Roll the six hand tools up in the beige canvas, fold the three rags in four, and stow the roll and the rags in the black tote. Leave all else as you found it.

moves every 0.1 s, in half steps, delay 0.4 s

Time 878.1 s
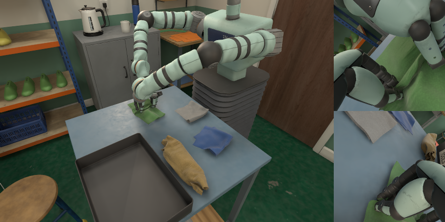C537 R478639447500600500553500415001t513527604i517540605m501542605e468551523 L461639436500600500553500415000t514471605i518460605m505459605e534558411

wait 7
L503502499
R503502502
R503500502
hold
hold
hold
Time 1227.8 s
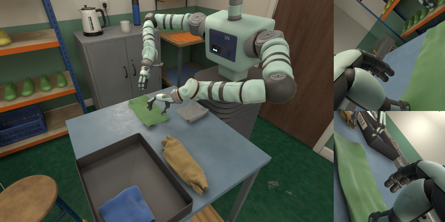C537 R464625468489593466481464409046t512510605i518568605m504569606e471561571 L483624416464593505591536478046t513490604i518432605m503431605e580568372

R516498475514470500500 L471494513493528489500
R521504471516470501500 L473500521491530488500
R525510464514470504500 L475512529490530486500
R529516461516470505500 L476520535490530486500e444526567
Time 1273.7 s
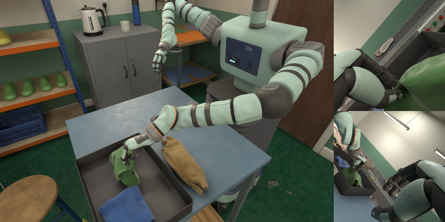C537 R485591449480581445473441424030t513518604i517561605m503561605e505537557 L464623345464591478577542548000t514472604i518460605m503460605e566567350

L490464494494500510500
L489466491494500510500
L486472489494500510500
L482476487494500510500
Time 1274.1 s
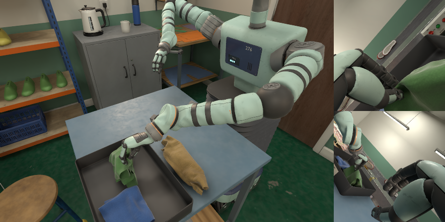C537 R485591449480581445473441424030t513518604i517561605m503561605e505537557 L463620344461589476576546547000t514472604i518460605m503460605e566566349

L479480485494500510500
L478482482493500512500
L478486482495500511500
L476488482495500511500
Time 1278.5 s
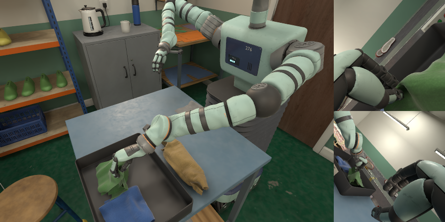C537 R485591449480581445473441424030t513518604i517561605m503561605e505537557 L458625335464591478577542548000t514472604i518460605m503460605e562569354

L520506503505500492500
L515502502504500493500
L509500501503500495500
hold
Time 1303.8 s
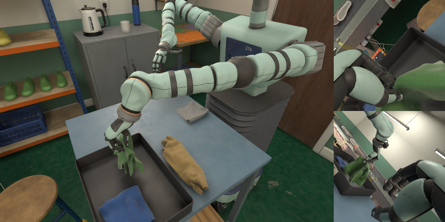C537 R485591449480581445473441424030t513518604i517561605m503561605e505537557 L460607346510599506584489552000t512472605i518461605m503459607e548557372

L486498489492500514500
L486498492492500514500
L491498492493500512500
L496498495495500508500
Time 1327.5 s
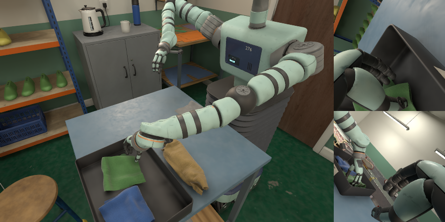C537 R485592449480581445473441424030t513518604i517561605m503561605e505537557 L465635360481598490564504423032t513483605i518439606m503438605e553578367

Le496502507
hold
hold
Lt500497500i500504500m500503500
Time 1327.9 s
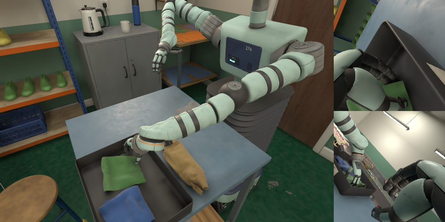C537 R485591449480581444473441424030t513518604i517561605m503561605e505536557 L464637360481598490564504423032t513483605i518439606m503438605e550578374

Lt500494500i500506500m500505500e508504484
L507496504i500507500m500505500e514506473
Lt500495500i500507500m500505500e509506482
Lt500495500i500507500m500505500
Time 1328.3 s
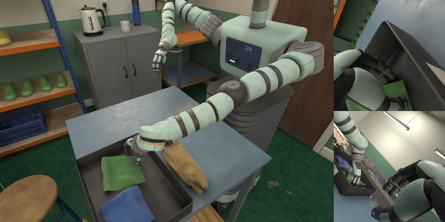C537 R485592449480581445473441424030t513518604i517561605m503561605e505536557 L464637360481598490564504423032t513483605i518439606m503438605e549578375

Li500507500m500505500
Lt500495500i500507500m500505500
Lt500495500i500508499m500505500
Lt500494500i500509499m500505500
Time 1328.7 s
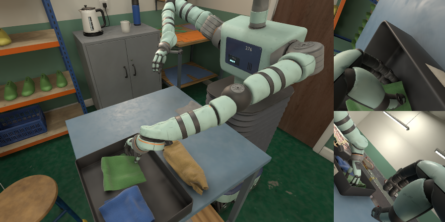C537 R485592449480581445473441424030t513518604i517561605m503561605e505537557 L464638360481598490564504423019t513477605i518447606m503445605e551579372

Lt501494500i500508498m500506500
Lt501493499i500506498m500506499
Lt501493500m500506500
Lt501497499i499502499m500506500
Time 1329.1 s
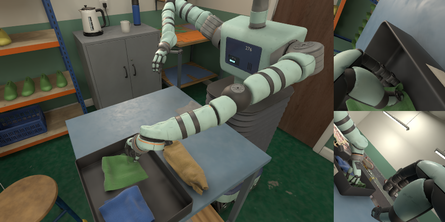C537 R485591449480581444473441424030t513518604i517561605m503561605e505537557 L464637360481598490564504423007t512473605i518455606m503451606e551579371

Lm500506500
Lt501489497i499505498m500503498
Lt502480494i499509496m501504496
Lt503473490i498514493m501506495
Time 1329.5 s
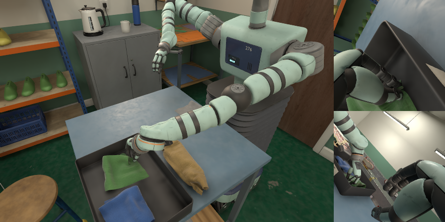C537 R485591449480581445473441424030t513518604i517561605m503561605e505537557 L464637360481598490564504423001t512471606i518459605m503456606e551579371

Lt504472489i497515493
hold
hold
Le489498521
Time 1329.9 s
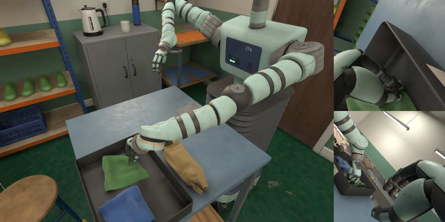C537 R485592449480581445473441424030t513518604i517561605m503561605e505537557 L464637360481598490564504423000t511471606i518460605m504458606e551579372

L505496503e493498512
Le505502492
L508498503e501502498
Le492500516
L507496504e499500506
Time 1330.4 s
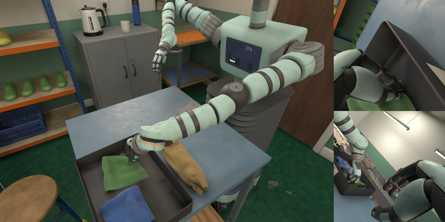C537 R485591449480581445473441424030t513518604i517561605m503561605e505536557 L464637360481598490564504423000t510468605i519461604m504457606e550578373

Le506502487
hold
L505496503
hold
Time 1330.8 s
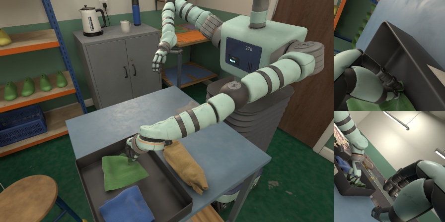C537 R485591449480581445473441424030t513518604i517561605m503561605e505536557 L464637360481598490564504423000t510468605i518462604m504456606e550578374

hold
hold
L506494501
L508494503
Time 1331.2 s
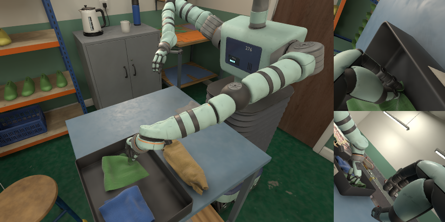C537 R485591449480581445473441424030t513518604i517561605m503561605e505537557 L464637361481598490564504423000t510468605i518462604m504456606e550578373

hold
hold
hold
L506490501501498503500
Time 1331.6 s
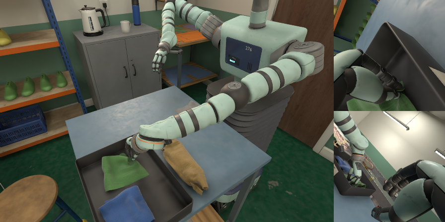C537 R485592449480581445473441424030t513518604i517561605m503561605e505537557 L464637361481598490564504423000t510468605i518462604m504456606e550578373

L503484499504496505500
L504484498507496507500
L504482500506496509500
L507482500505496508500
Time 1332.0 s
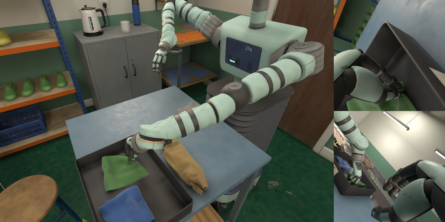C537 R485592449480581445473441424030t513518604i517561605m503561605e505537557 L464637361481598490564504423000t510468605i518462604m504456606e550578373

L506480499506496509500
L503480499506496509500
L504482500506496509500
L504484500505498508500
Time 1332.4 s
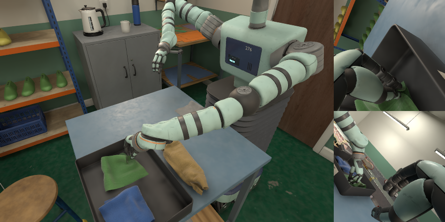C537 R485592449480581444473441424030t513518604i517561605m503561605e505537557 L463634361477597493566511426000t510468605i518462604m504456606e555577365

L506486499504498505500
L504490500504498505500
hold
L504496500500500500500
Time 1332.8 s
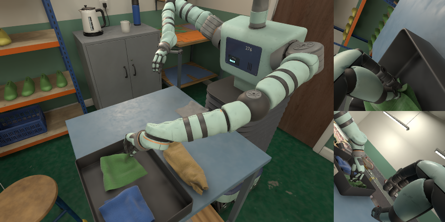C537 R485591449480581444473441424030t513518604i517561605m503561605e505537557 L463631361471596496567518428000t510467605i518462604m504456606e559577359

hold
hold
L500496500502498501500
L496498500502496504500
L493500500504496505500
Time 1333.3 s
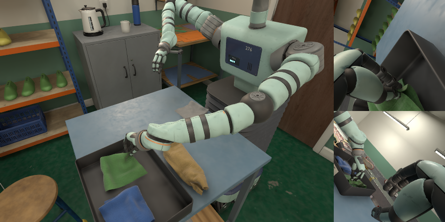C537 R485591449480581445473441424030t513518604i517561605m503561605e505537557 L463630361469595498567520429000t510467605i518462604m504456606e561577357

L493500500506494506500e490520520
L493500500506494506500
L494500499504494505500
L494502501504496505500
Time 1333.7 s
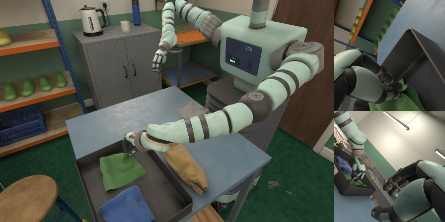C537 R485591449480581445473441424030t513518604i517561605m503561605e505537557 L462630360468595499568522431000t510467605i518462604m504456606e560577358

L494504501502496504500
L494506501502496504500
L496506502502496504500
L496506502502496504500
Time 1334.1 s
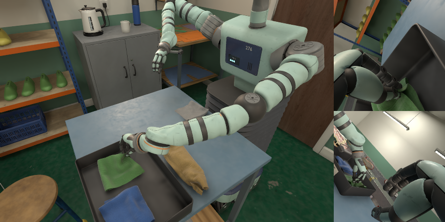C537 R485591449480581445473441424030t513518604i517561605m503561605e505536557 L459631360464593501570528434000t510467605i518462604m504456606e558580361

L496508502502496504500e481508531
L498506503502496504500e474500542
L501508506e468488555
L507504507500498500500e477488540
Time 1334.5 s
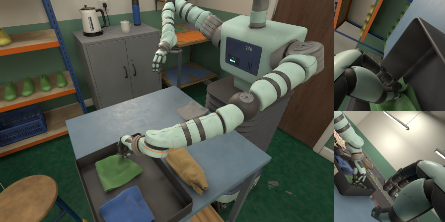C537 R485592449480581445473441424030t513518604i517561605m503561605e505536557 L457633360462592502571531437000t509467605i518462604m504456606e556582365

Le493498515
hold
L507496500
hold
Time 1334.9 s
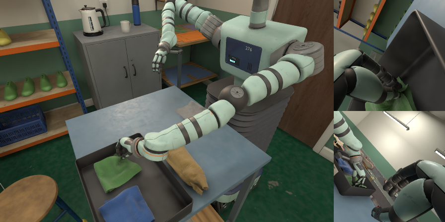C537 R485592449480581445473441424030t513518604i517561605m503561605e505537557 L455636361460592503572533439000t509467605i518462604m504456606e550581374

hold
hold
hold
L509494501500502500500
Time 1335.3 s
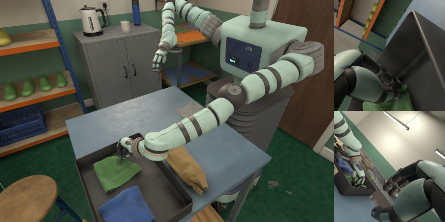C537 R485591449480581445473441424030t513518604i517561605m503561605e505536557 L455636361460592502572533439000t509467605i518462604m504456606e550581376

L512494500498504499500
L512494500495504497500e509506482
L512496503496506495500e518510467
L517498503498506496500e515510472
L517500503498506496500e506504490
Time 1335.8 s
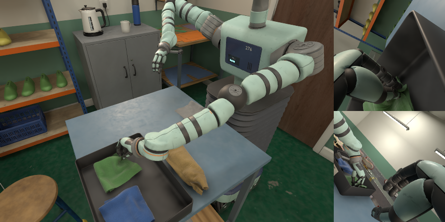C537 R485592449480581444473441424030t513518604i517561605m503561605e505536557 L456636361460592502572532438000t509467605i518462604m504456606e550581376

L515494502496506495500e498496503
L513496501496506495500e496494510
L512496503495506497500e494492510
L513494501495504497500e492492509
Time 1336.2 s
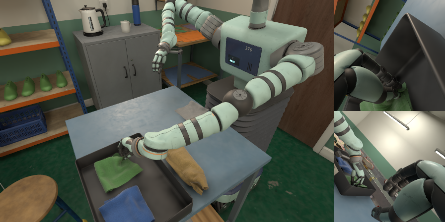C537 R485591449480581445473441424030t513518604i517561605m503561605e505537557 L457636361464593501570528434000t509467605i518462604m504456606e553583370

L513494501498504496500e497496505
L514498504498506496500e498500499
L515498502496506495500e500498496
L513494501495506497500e501496498
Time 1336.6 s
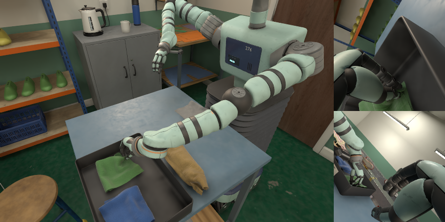C537 R485592449480581444473441424030t513518604i517561605m503561605e505537557 L459636361467594499568523430000t509467605i518462604m504456606e552581371

L515496502495506497500e496496507
L517498503496506495500e492498514
L514496504498504496500
L512496503498504496500
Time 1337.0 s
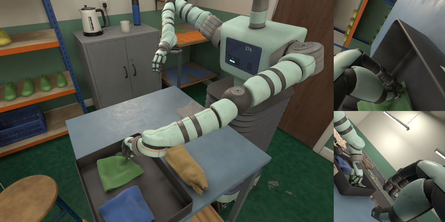C537 R485591449480581445473441424030t513518604i517561605m503561605e505537557 L460636361470595498566519427000t509467605i518462604m504456606e552580371

L513494501495506497500
L515496502495506497500e489496517
L515496502496506495500e487496525
L512494503e492498516
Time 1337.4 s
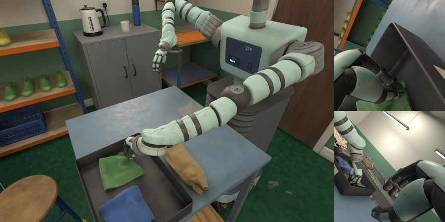C537 R485592449480581445473441424030t513518604i517561605m503561605e505537557 L462636361473596497563515424000t509467605i518462604m504456606e551580372

L510496504498502499500
hold
hold
hold
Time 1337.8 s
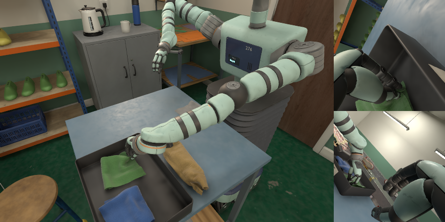C537 R485592449480581445473441424030t513518604i517561605m503561605e505536557 L464636361475597495560511421000t509467605i518462604m504456606e549578375

Lt505480492i498509495m500507496
Lt504494497i499496500m499497498
Lt504510500i500482502m499487500
Lt504517500i500479501m500484499
Lt503519500i500479500m500486500
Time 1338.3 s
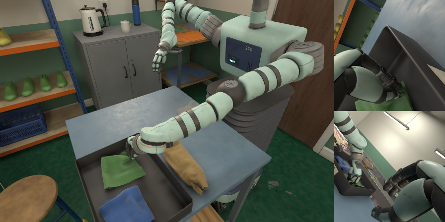C537 R485591449480581445473441424030t513518604i517561605m503561605e505537557 L464636361476597494560510420000t509467605i518462604m504456606e548578377

Lt501510500i500490500m500493500
Lt500503500m500498500
hold
L507496500i500501500e511502479
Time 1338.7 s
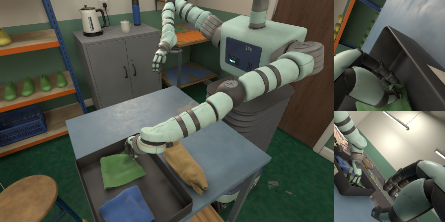C537 R485592449480581445473441424030t513518604i517561605m503561605e505537557 L464636361476597494560510420015t512474605i518448606m503445605e548578377

Le520502461
L510494499e520502461
Le512502477
hold
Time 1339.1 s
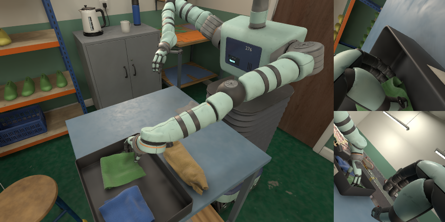C537 R485592449480581445473441424030t513518604i517561605m503561605e505537557 L464636361476597494560510420033t513484604i518438606m503438605e548578377

L506494501
L507492500e502502497
Le504504493
hold
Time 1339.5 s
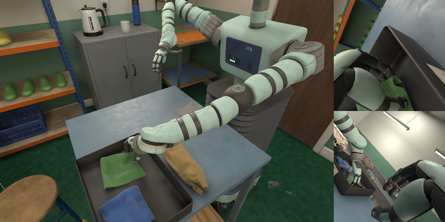C537 R485591449480581445473441424030t513518604i517561605m503561605e505536557 L464636361476597494560510420032t513483605i518438605m503438605e552578369

hold
hold
hold
hold
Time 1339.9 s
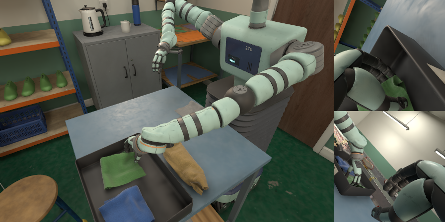C537 R485592449480581444473441424030t513518604i517561605m503561605e505536557 L464636361476597494560510420032t513483605i518438605m503438605e553579368

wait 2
L506486501
L506478501
L509474501
L507472500
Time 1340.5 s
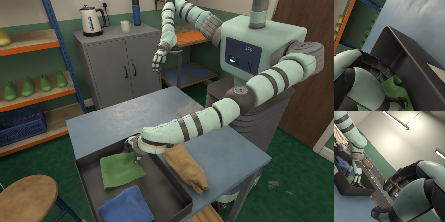C537 R485592449480581445473441424030t513518604i517561605m503561605e505537557 L464636361476597494560510420032t513483605i518438605m503438605e553579368

L508474498501498498500
L507478500501494498500e506500490
L504480498503490499500e509502489
L505482496504486498500
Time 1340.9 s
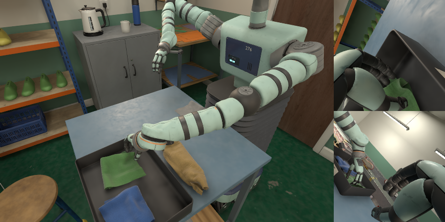C537 R485591449480581444473441424030t513518604i517561605m503561605e505537557 L464632361476597494560510420032t513483605i518438605m503438605e555577364

L506484494505484496500
L503484495505484496500
L503486495506482499500
L505486496506482499500
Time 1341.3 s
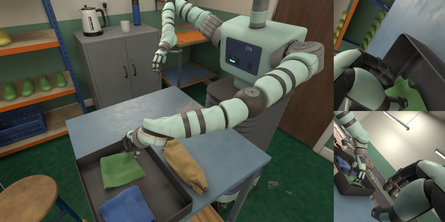C537 R485592449480581445473441424030t513518604i517561605m503561605e505536557 L465628360477597494564511424032t513483605i518438605m503438605e557576361

L505486496505484496500
L503484495505484496500
L503484495504482498500
L503486495504482498500
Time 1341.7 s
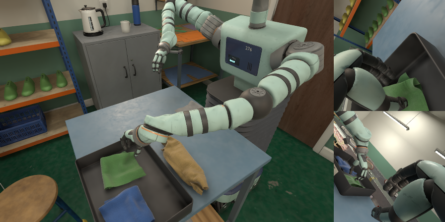C537 R485592449480581444473441424030t513518604i517561605m503561605e505537557 L465626359480598495574512434032t513483605i518438605m503438605e559574357

L503486495505484496500
L504484493505484496500
L503484495504484498500
L503486495504484498500
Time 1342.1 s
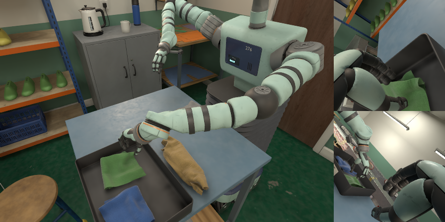C537 R485592449480581445473441424030t513518604i517561605m503561605e505537557 L465623358484599496583511445032t513483605i518438605m503438605e561572355

L504488498504488498500
L504492498503492499500
hold
hold
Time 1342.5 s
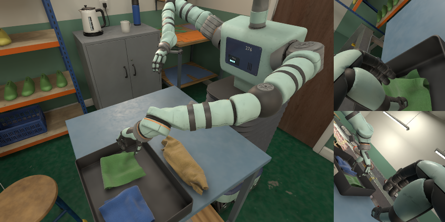C537 R485591449480581445473441424030t513518604i517561605m503561605e505537557 L465621356487599498589511456032t513483605i518438605m503438605e562569353

L504496500
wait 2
Lt500505501i500492500m500497500
Lt500521500i500476497m500484500
Lt499536494i500465492m500470496
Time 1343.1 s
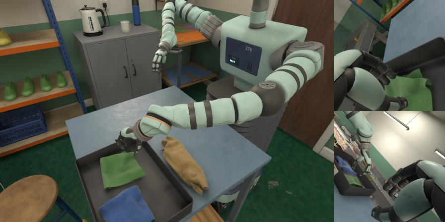C537 R485591449480581445473441424030t513518604i517561605m503561605e505537557 L465620356488599499591511461032t513483605i518438605m503438605e563567353

Lt499537488i500463486m500459488
Lt500528485i500474487
Lt498515488
Lt501506493i500495496m500492494
Lt501502497
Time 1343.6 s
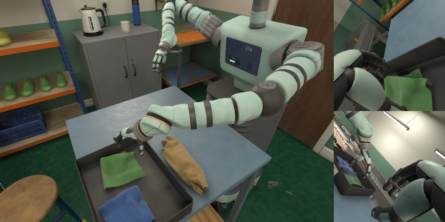C537 R485591449480581445473441424030t513518604i517561605m503561605e505537557 L465620356488599499591511461080t512510603i518409601m503416604e563567353

L502498501
L500506500497500498500
L498514496494498499500
L493524493490498501500
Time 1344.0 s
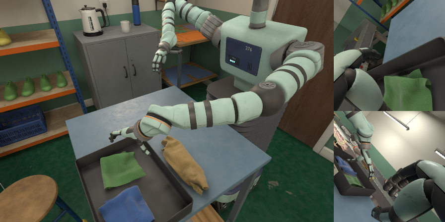C537 R485591449480581445473441424030t513518604i517561605m503561605e505537557 L465620356488599499591511461080t512531589i518390590m503391592e563567353

L490532494490498501500
L489536491488498500500
L491534492488498500500
L494526494490498501500
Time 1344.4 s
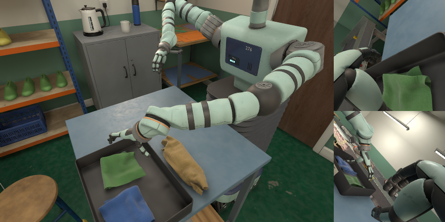C537 R485591449480581445473441424030t513518604i517561605m503561605e505537557 L463624355488599494592509461080t513531589i518390590m503389591e560569355

L498518496493498500500
L500508500
hold
L504496500499500502500
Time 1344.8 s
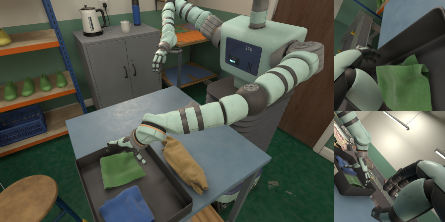C537 R485592449480581445473441424030t513518604i517561605m503561605e505537557 L461631353489599487592506461080t513531589i518390590m503389591e557573360

hold
hold
L506494501500502500500t500498503i500503503m500503503
L508494503500506500500t500496504i500506504m500505504
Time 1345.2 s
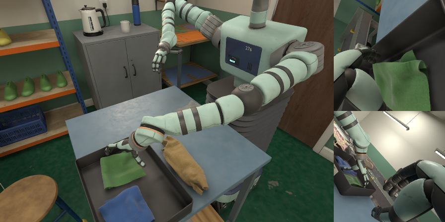C537 R485591449480581445473441424030t513518604i517561605m503561605e505537557 L460633353489598485592505462080t513531589i518390590m503389591e555575363

L510496504497510501500t500496504i500506504m500505504
L510496504497512501500t500497503i500506504m500505504
L510496504500512500500t500498502m500505504
L511496505500512500500t500498501i500502502
